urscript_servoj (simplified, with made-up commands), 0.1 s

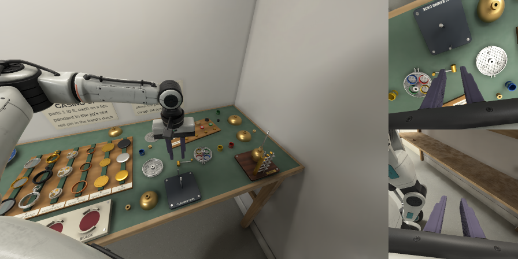R joints -12 59 -43 95 -44 41 -124, 244 -161 702, 13 88 -46, 99 -14 0, 30. L joints 102 47 -107 107 93 -81 88, 453 219 941, 3 3 -100, -48 88 1, 32. Torso joints 382. Base. Camera 150 30 1361, 72 28 -64, 36 -93 0
right: servoj([-0.2020, 1.0247, -0.7516, 1.6547, -0.7601, 0.7081, -2.1718])
right: rq_move(195)
left: servoj([1.7818, 0.8161, -1.8590, 1.8660, 1.6277, -1.4069, 1.5288])
left: rq_move(191)
set_torso([0.382])
set_base([0.000, 0.000, 0.0000])

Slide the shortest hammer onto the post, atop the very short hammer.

right: servoj([-0.2023, 1.0243, -0.7511, 1.6538, -0.7593, 0.7093, -2.1731])
left: servoj([1.7486, 0.8133, -1.8721, 1.8662, 1.5888, -1.3750, 1.5567])
